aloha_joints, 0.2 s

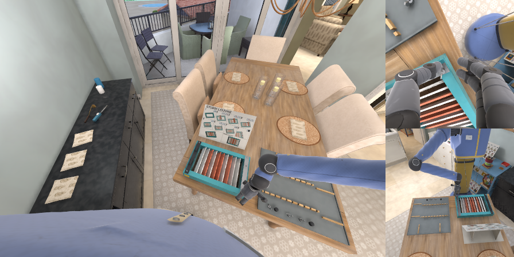R joints 72 42 -118 126 -64 -33 21, 439 -197 93, 0 -1 -100, -86 52 0, 34, tips 0 -30 177, 15 26 178, -15 26 178. Torso joints 928. Base. Camera 130 19 976, 61 23 -76, 35 -94 -1
[1.262, 0.734, -2.055, 2.193, -1.119, -0.584, 0.359, 0.22, 0.000, -0.030, 0.177, 0.015, 0.026, 0.178, -0.015, 0.026, 0.178, 0.928, 0.000, 0.000, 0.000]

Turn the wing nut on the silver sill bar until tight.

[1.244, 0.707, -2.059, 2.218, -1.136, -0.618, 0.411, 0.21, 0.000, -0.029, 0.176, 0.015, 0.027, 0.178, -0.015, 0.026, 0.178, 0.928, 0.000, 0.000, 0.000]
